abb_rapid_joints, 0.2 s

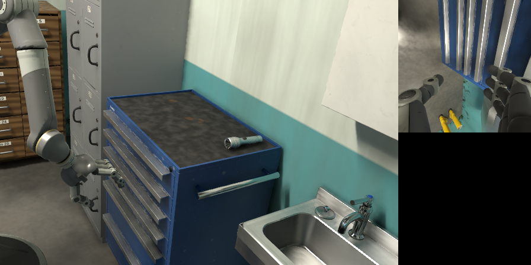R joints 97 51 -12 112 86 47 -162, 38 -578 839, 43 -44 -79, 55 -56 61, 96, tips 0 -60 176, 30 59 178, 0 59 178, -30 59 178. Torso joints 816. Camera -962 -1060 1603, 89 16 -42, 22 -97 11
MoveAbsJ [97.0,50.8,-11.7,112.5,86.0,47.3,-161.8], vmax, fine, tool0;
g_MoveTo 95.8;
Set_thumb [0.0,-60.5,175.8];
Set_index [30.3,58.7,178.0];
Set_middle [0.0,58.7,178.0];
Set_ring [-30.3,58.6,178.0];
Set_torso [816.2];

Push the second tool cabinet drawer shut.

Stop;
